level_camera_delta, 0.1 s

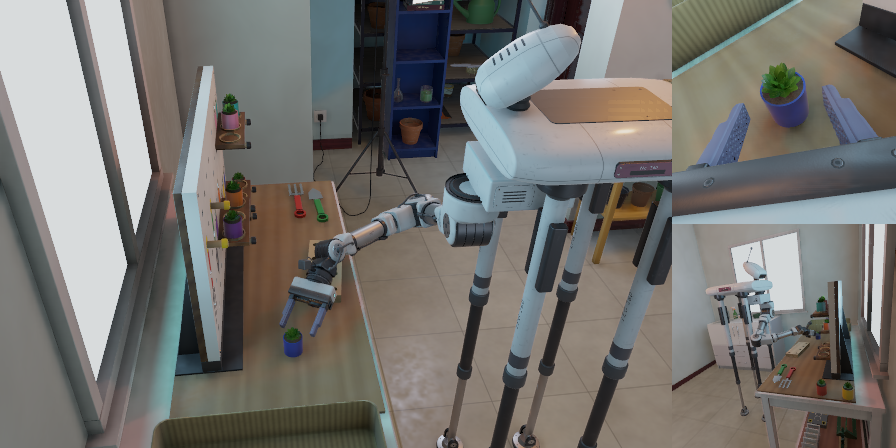R -91 1053 1130, -35 43 -84, -92 0 39, 72. Base. Camera 1116, 0 55 83, 100 0 0

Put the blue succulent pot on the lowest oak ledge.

R490517478 B500500500
